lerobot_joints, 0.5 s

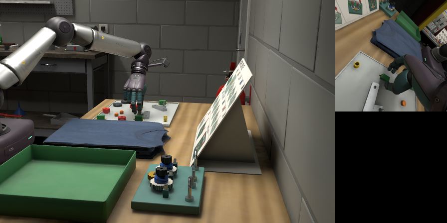R joints -62 58 -24 49 -4 103 137, 458 383 54, 0 0 -100, -6 -100 0, 32, tips 15 23 124, 24 70 125, 6 71 125, -10 40 66, -22 39 59. Torso joints 566. Base. Camera 735 -1097 412, -11 97 -24, 99 12 2
{"j1.pos": -61.9, "j2.pos": 58.1, "j3.pos": -24.4, "j4.pos": 49.1, "j5.pos": -4.0, "j6.pos": 103.3, "j7.pos": 136.9, "grip.pos": 33, "thumb_x.pos": 14.7, "thumb_y.pos": 23.4, "thumb_z.pos": 123.9, "index_x.pos": 23.8, "index_y.pos": 70.0, "index_z.pos": 125.2, "middle_x.pos": 6.1, "middle_y.pos": 70.7, "middle_z.pos": 125.4, "ring_x.pos": -9.6, "ring_y.pos": 40.4, "ring_z.pos": 66.3, "little_x.pos": -21.7, "little_y.pos": 38.8, "little_z.pos": 59.3, "t1.pos": 565.7, "forward.pos": 0.0, "left.pos": 0.0, "turn_left.pos": 0.0}

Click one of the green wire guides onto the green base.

{"j1.pos": -62.0, "j2.pos": 58.4, "j3.pos": -24.4, "j4.pos": 50.0, "j5.pos": -4.1, "j6.pos": 102.1, "j7.pos": 136.7, "grip.pos": 26, "thumb_x.pos": 14.7, "thumb_y.pos": 27.4, "thumb_z.pos": 123.9, "index_x.pos": 23.8, "index_y.pos": 66.0, "index_z.pos": 125.2, "middle_x.pos": 6.1, "middle_y.pos": 66.7, "middle_z.pos": 125.4, "ring_x.pos": -9.6, "ring_y.pos": 40.4, "ring_z.pos": 65.7, "little_x.pos": -21.5, "little_y.pos": 38.8, "little_z.pos": 59.4, "t1.pos": 565.7, "forward.pos": 0.0, "left.pos": -0.1, "turn_left.pos": 0.0}
